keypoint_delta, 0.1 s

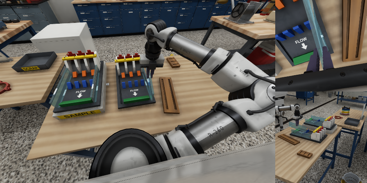R 68 354 397, 0 100 1, 100 0 4, 10. Base. Head -10 52. Camera 508, 0 78 62, 100 0 0

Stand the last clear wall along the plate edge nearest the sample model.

R436500506508500499489500501 B500500500
